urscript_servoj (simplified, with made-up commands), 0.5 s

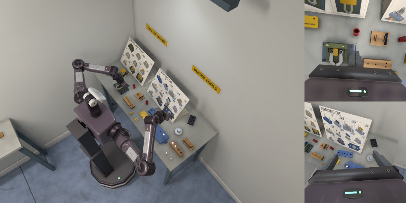R joints 42 109 -3 132 -67 20 -58, 437 -311 1209, 65 20 -73, 29 -96 0, 110. L joints 108 59 -110 117 -68 -8 -43, 498 229 958, 33 -6 -94, -16 -99 0, 1. Torso joints 721. Base. Camera -188 -745 2591, 38 35 -85, 69 -72 1
right: servoj([0.7295, 1.8953, -0.0600, 2.2963, -1.1628, 0.3492, -1.0058])
right: rq_move(0)
left: servoj([1.8808, 1.0319, -1.9181, 2.0347, -1.1947, -0.1433, -0.7504])
left: rq_move(254)
set_torso([0.721])
set_base([0.000, 0.000, 0.0000])

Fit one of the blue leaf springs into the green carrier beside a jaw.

right: servoj([0.7220, 1.8961, -0.0558, 2.2941, -1.1617, 0.3485, -1.0061])
left: servoj([1.8435, 1.2180, -1.9774, 2.0744, -1.1259, -0.1982, -0.9165])
left: rq_move(255)
set_base([0.000, 0.000, 0.0002])
